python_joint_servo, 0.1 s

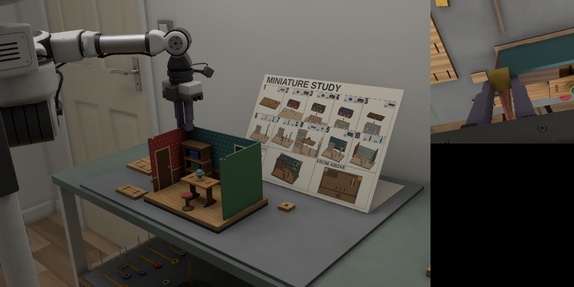R joints -66 103 86 115 77 89 -50, 677 56 182, 0 1 -100, 1 -100 -1, 24. Torso joints 664. Base. Camera -101 -873 543, 65 68 -33, 71 -71 -7
arm.servo_j([-1.147, 1.794, 1.497, 2.001, 1.341, 1.548, -0.867])
arm.gripper.move(0.024)
torso.move(0.664)
base.move(0.000, 0.000, 0.000)

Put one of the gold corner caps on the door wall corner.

arm.servo_j([-1.147, 1.795, 1.496, 2.000, 1.338, 1.550, -0.865])
arm.gripper.move(0.037)
